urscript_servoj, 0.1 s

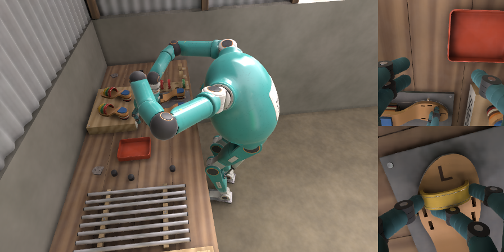R joints 109 30 -79 95 -97 84 -10, 455 57 47, 7 2 -100, 16 -99 0, 28, tips 0 -28 145, 12 39 147, -12 -6 143. L joints 118 98 -78 127 -70 90 74, 385 294 200, -1 0 -100, 95 32 -1, 73, tips 0 46 145, 12 -44 146, -12 -44 147. Torso joints 404. Base. Camera -45 1010 956, 21 -67 -71, -97 -25 -4
servoj([1.8980, 0.5176, -1.3792, 1.6594, -1.6898, 1.4597, -0.1785]) # right
rq_move(198) # right
set_thumb([0.000, -0.028, 0.145]) # right
set_index([0.012, 0.039, 0.147]) # right
set_middle([-0.012, -0.006, 0.143]) # right
servoj([2.0509, 1.7178, -1.3549, 2.2169, -1.2130, 1.5785, 1.2866]) # left
rq_move(107) # left
set_thumb([0.000, 0.046, 0.145]) # left
set_index([0.012, -0.044, 0.146]) # left
set_middle([-0.012, -0.044, 0.147]) # left
set_torso([0.404])
set_base([0.000, 0.000, 0.0000])

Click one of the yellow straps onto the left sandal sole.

servoj([1.8956, 0.5119, -1.3812, 1.6531, -1.6924, 1.4571, -0.1809]) # right
rq_move(229) # right
set_thumb([0.000, -0.013, 0.141]) # right
set_index([0.012, 0.020, 0.144]) # right
set_middle([-0.012, -0.012, 0.140]) # right
servoj([2.0501, 1.7177, -1.3554, 2.2169, -1.2135, 1.5779, 1.2863]) # left
rq_move(108) # left
set_thumb([0.000, 0.046, 0.146]) # left
set_base([0.000, 0.000, -0.0001])
